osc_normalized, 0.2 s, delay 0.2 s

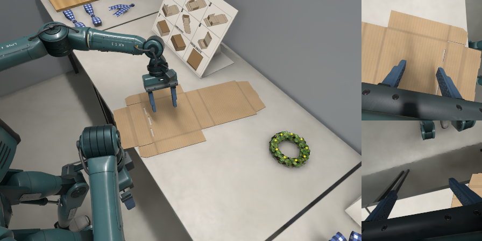R 344 -234 997, 0 0 -100, 0 100 0, 110. L 595 -3 922, -10 -41 -91, -97 23 0, 65. Base. Camera 338 -531 1616, 31 51 -80, 86 -52 1

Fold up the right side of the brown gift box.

[0.000, 0.000, 0.000, 0.000, 0.000, 0.000, -1.00, 0.001, 0.001, -0.082, 0.000, 0.000, 0.000, -0.10, 0.000, 0.000, 0.000]
